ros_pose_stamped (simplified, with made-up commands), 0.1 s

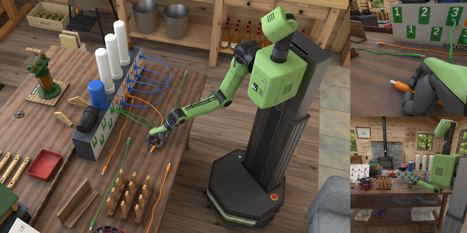R 570 -214 797, 38 38 -84, 71 -70 0, 4, tips 18 34 106, 18 61 108, 7 44 75, -10 40 66. Base. Camera 1033 779 2345, -33 -55 -76, -86 51 0
pose: {position: {x: 0.5704, y: -0.2137, z: 0.7967}, orientation: {x: -0.886, y: -0.369, z: -0.258, w: 0.109}}
gripper: {position: 0.0037}
thumb: {thumb_x: 0.0179, thumb_y: 0.0336, thumb_z: 0.1062}
index: {index_x: 0.0180, index_y: 0.0608, index_z: 0.1075}
middle: {middle_x: 0.0065, middle_y: 0.0437, middle_z: 0.0746}
ring: {ring_x: -0.0099, ring_y: 0.0402, ring_z: 0.0656}
base: {forward: 0.0000, left: 0.0000, turn_left: 0.000}

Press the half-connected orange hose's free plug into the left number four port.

pose: {position: {x: 0.5700, y: -0.2136, z: 0.7946}, orientation: {x: -0.887, y: -0.369, z: -0.257, w: 0.109}}
gripper: {position: 0.0002}
thumb: {thumb_x: 0.0176, thumb_y: 0.0347, thumb_z: 0.1063}
index: {index_x: 0.0190, index_y: 0.0560, index_z: 0.1075}
middle: {middle_x: 0.0064, middle_y: 0.0439, middle_z: 0.0741}
ring: {ring_x: -0.0100, ring_y: 0.0400, ring_z: 0.0656}
